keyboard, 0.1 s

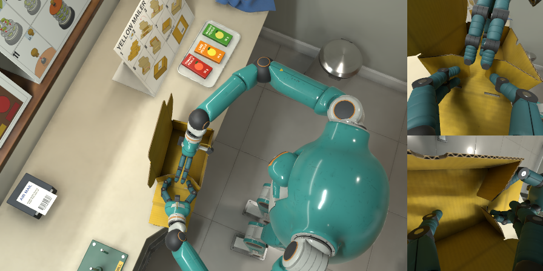R 55 1516 414, -18 87 -46, -18 -49 -86, 122, tips 0 -70 146, 12 69 146, -12 69 147. L 40 1529 351, 3 41 91, 100 -1 -3, 53, tips 0 35 146, 12 -35 146, -12 -35 147. Base. Camera 2390, 8 94 33, 100 -9 0

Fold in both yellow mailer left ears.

L> z2 middle 0 -1 0
